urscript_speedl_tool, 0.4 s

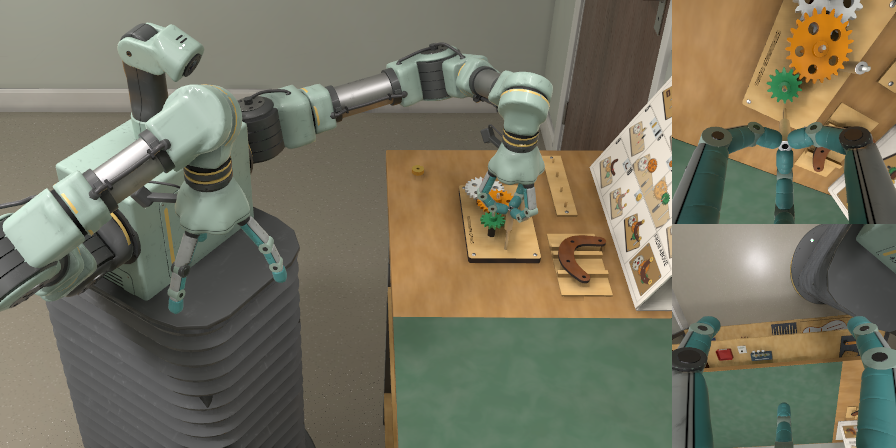R -163 852 967, 0 100 0, 59 0 81, 142, tips 0 -82 147, 71 41 147, -71 41 147. L 303 1069 1359, 0 100 0, 55 0 84, 9, tips 0 13 131, 10 -5 132, -11 -5 132. Base. Camera 1163, 0 63 78, 100 1 0

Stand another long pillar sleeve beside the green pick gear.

speedl(in_tool([0.000, 0.000, 0.000, 0.00, 0.00, 0.00]), a=5) # right
rq_move(0) # right
set_thumb([0.000, 0.000, 0.000]) # right
set_index([0.000, 0.000, 0.000]) # right
set_middle([0.000, 0.000, 0.000]) # right
speedl(in_tool([-0.001, -0.001, 0.066, 0.00, 0.00, 0.00]), a=5) # left
rq_move(255) # left
set_thumb([0.000, 0.000, 0.000]) # left
set_index([0.000, 0.000, 0.000]) # left
set_middle([0.000, 0.000, 0.000]) # left
set_base([0.000, 0.000, 0.000])
